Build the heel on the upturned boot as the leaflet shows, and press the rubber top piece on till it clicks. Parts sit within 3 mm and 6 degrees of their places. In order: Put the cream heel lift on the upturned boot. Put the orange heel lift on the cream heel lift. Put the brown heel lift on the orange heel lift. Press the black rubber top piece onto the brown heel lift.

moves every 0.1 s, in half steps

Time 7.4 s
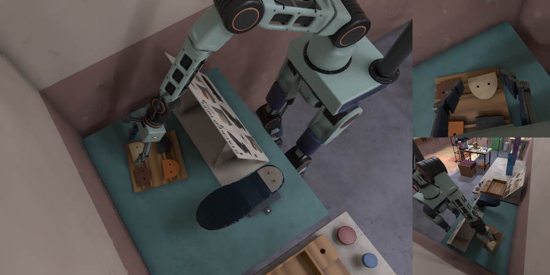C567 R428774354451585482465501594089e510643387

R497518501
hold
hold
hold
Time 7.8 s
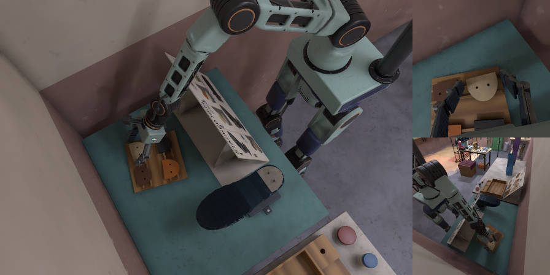C567 R427776354451585482466501594089e509645388

R501500498500500500460
R501500498500500500460
R500500500500500500460
R500500500500500500460
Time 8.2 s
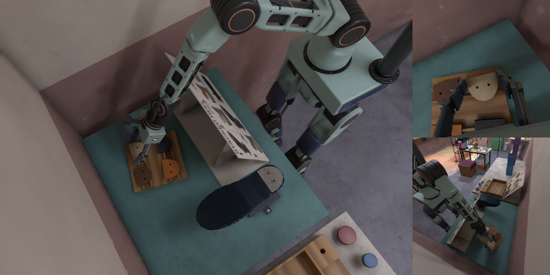C567 R427776354451585482466500594074e509645388

R500500500500500500490
R500500500500500500490
R500500500500500500490
R500494500
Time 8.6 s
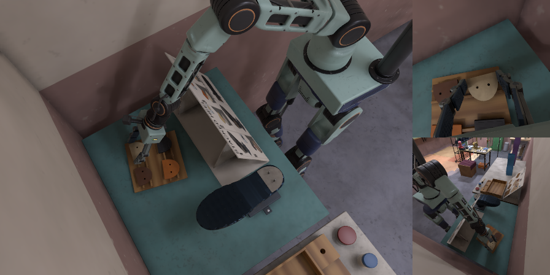C567 R427776354451585482466500594073e509645388

R500486500
R502478501
R502474501
R500478500
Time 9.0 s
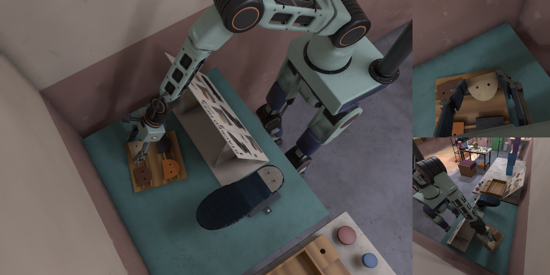C567 R427772354451585481465501594073e511642387

R500486500
R500492500
hold
hold
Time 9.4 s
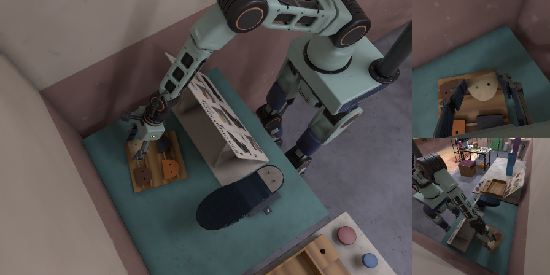C567 R428770354451585482466500594073e513640385

hold
R501488498
R505476496
R515462488
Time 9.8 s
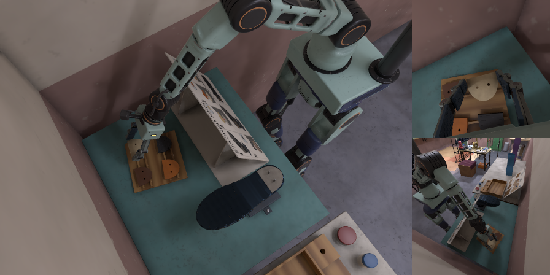C567 R428766353451585481465501594073e514638384

R525454479
R543450466502498501500
R556452453500496500500
R567454445500496500500
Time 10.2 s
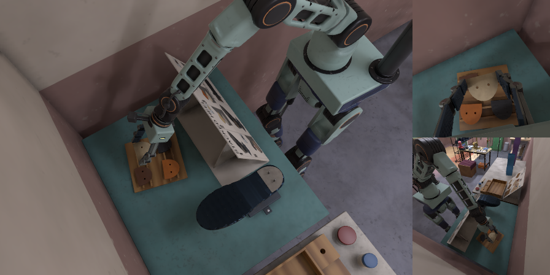C567 R438756345451585480464500593073e524629378

R573458443501496498500
R575458440501496498500
R575458440501494498500
R576458443
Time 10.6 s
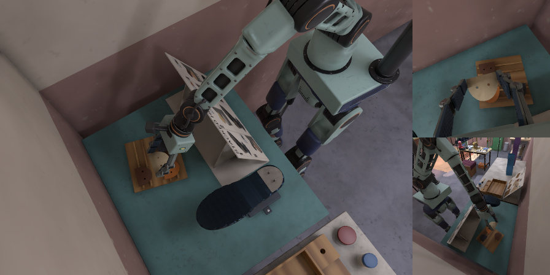C567 R454746332452585479460500592073e540621368

R574456446500496500500
R574454446500496500500
R575456447500496500500
R577458444503494499500
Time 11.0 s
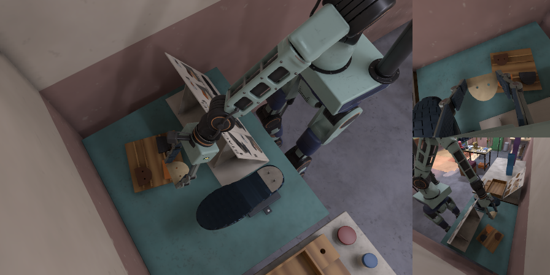C567 R471736320452585477457501590073e560615360

R577460444
R578464442500496500500
R580468443500496500500
R581470445
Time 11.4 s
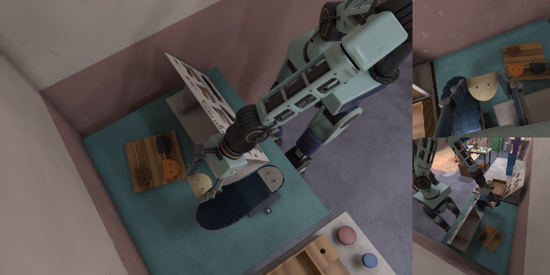C567 R488728308453585476454500589073e581615355

R586474448502496501500
R591480455
R593486465500496500500
R593494483501494498500
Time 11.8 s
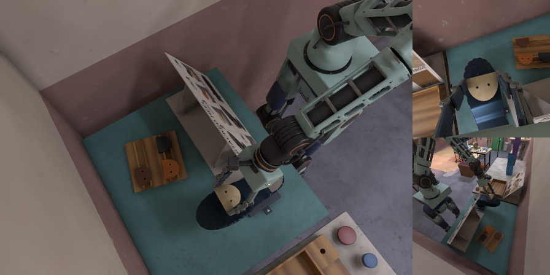C567 R508724299453585474452500587073e601616355

R591504503501494498500
R585514520500494500500
R574522532500494500500e529478544
R558526535
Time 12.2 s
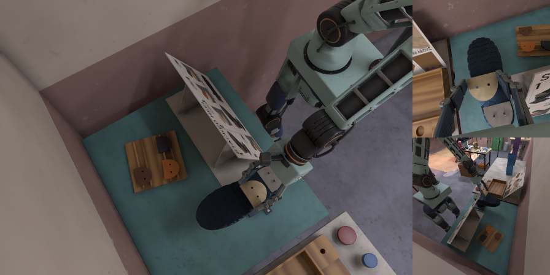C567 R525727304454585472448500585073e612613363

R540526530501496498500
R523524517
R510518507
R503510504
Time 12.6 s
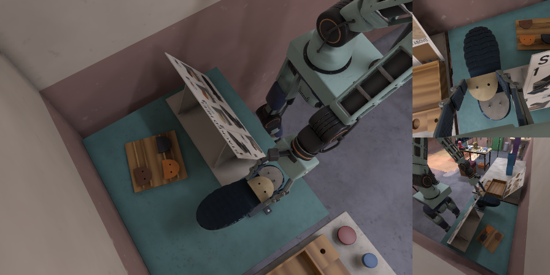C567 R530731308455585472447500585073e612611366

hold
hold
hold
R508500506
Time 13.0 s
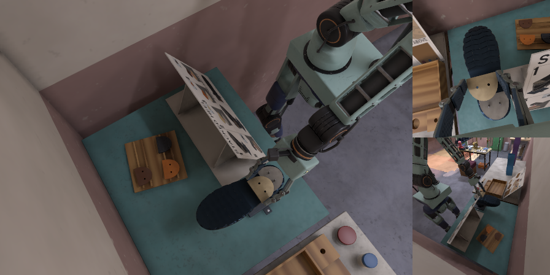C567 R530731308455585472447500585073e611611366

R514500516
R522502527
R526502532
R526504532500502500500
